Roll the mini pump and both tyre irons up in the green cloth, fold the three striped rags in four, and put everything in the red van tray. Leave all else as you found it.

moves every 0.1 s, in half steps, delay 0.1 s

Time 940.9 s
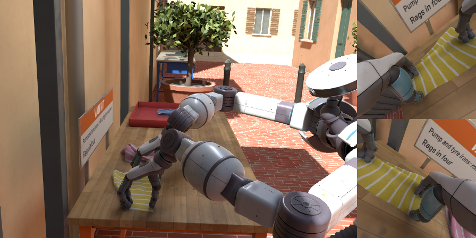C515 R477650583500600500400500500055t521521653i530595655m506596654e559591685 L476650525500600500600500492054t521479653i530405655m506405655e578614437

R497506500t501510499i500495499m500498500 Lt501491499i500506499m500503499
R496506499m500498500 L497502500t500493499
Rt500507499i500496499m500497499 L496502499t500495500i500504500m500503500
R497506500t500505500i500497500m500497500 L496502499t500496500i500503500
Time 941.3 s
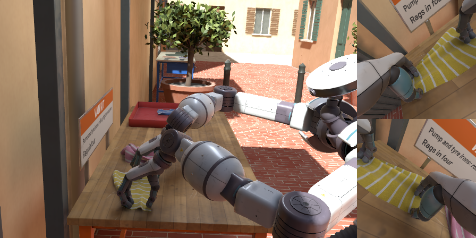C515 R476650583500600500400500500043t522529652i530590654m506594654e559591684 L475651525500600500600500492040t522470652i530410654m506408654e578614438

R497504500 L497502500t500497500i500503500m500502500
Rt500504500i500498500m500498500 L497502500t500496500i500504500m500503500
R496506499t500504500i500497500m500497500 Lm500503500
Ri500497500m500497500 L497502500t500496499i500504499m500503500
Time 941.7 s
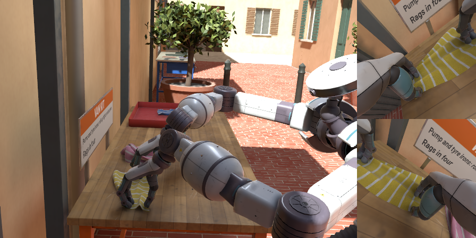C515 R476650583500600500400500500036t522533652i530587654m506591654e559591684 L475651525500600500600500492033t522466652i530414654m506411654e578614438

R497506500t500504499i500497500m500497500 L494504501t500497499i500504499m500503500
R497506500t500504499i500497500m500497500 Lt500497500
R497506500i500497500 L497502500m500502500
Rt500503500m500498500 Lt500498500i500502500
